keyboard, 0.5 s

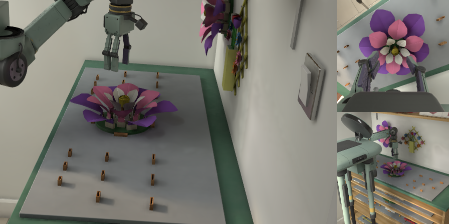R -110 485 1514, 1 100 0, 46 0 89, 70. Base. Camera 695, 3 39 92, 100 -8 0

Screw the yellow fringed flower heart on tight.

> a50 r28 z50
